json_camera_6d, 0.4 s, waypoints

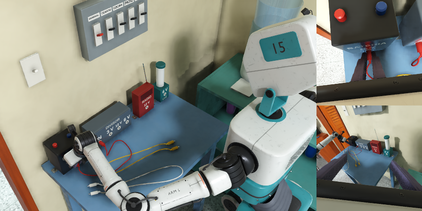R 455 -249 1340, -92 33 20, 9 -33 94, 128. L -344 241 1303, -34 45 83, 67 -50 55, 14. Base. Camera 1111, 1 -74 -68
{"right": {"position": [0.455, -0.249, 1.340], "rotation": [-0.376, -0.884, -0.277, 0.085, -0.330, 0.940], "gripper": 0.128}, "left": {"position": [-0.344, 0.241, 1.303], "rotation": [-0.660, -0.740, 0.130, 0.669, -0.500, 0.549], "gripper": 0.014}, "base": [0.000, 0.000, 0.000]}

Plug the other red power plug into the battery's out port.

{"right": {"position": [0.455, -0.249, 1.340], "rotation": [-0.376, -0.885, -0.276, 0.085, -0.330, 0.940], "gripper": 0.128}, "left": {"position": [-0.346, 0.238, 1.304], "rotation": [-0.657, -0.744, 0.121, 0.667, -0.498, 0.554], "gripper": 0.000}, "base": [0.000, 0.000, 0.000]}
